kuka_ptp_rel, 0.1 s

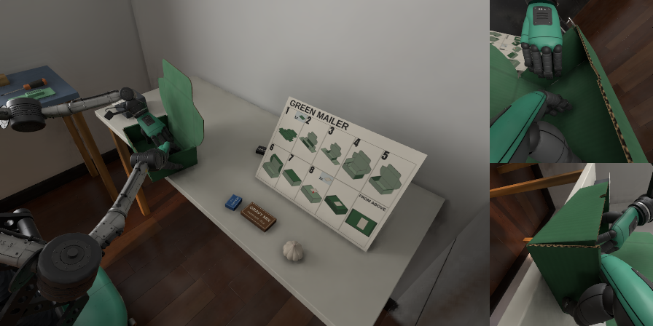R joints 55 50 -61 99 57 -33 -48, 604 -148 830, 66 -12 -74, 19 98 1, 5, tips 15 39 123, 21 58 125, 4 59 125, -12 60 121, -27 61 109. L joints 63 9 -42 54 69 -74 -66, 611 11 816, 11 -1 -99, -4 100 -1, 96, tips 15 12 123, 21 -100 125, 3 -106 125, -13 -106 121, -28 -105 102. Torso joints 226. Base. Camera 255 -820 1477, 54 52 -66, 70 -71 1

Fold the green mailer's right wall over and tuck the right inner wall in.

R: GRIP(0.0)
R: SET_thumb({thumb_x 1.0, thumb_y -0.2, thumb_z 1.0})
L: PTP_REL {A1 0.03, A2 -0.03, A3 0.00, A4 -0.08, A5 0.00, A6 0.00, A7 -0.03}
L: GRIP(84.8)
L: SET_middle({middle_x 0.9, middle_y -0.1, middle_z -0.1})
